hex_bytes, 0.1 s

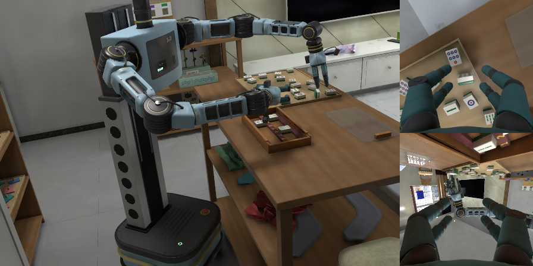R 224 495 1355, 46 18 87, -89 0 46, 56, tips 19 -36 131, 19 36 131, -19 36 131, -19 -36 131. L 460 569 1618, 18 98 -7, -27 -2 -96, 52, tips 19 34 131, 19 -34 131, -19 -34 131, -19 34 131. Base. Camera 648, -5 42 91, 99 11 0

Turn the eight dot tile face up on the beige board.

8008008008008008008028008008008008008008008008008008008008008008008077FF7E78A5800800800800800800800800800800800800800800800
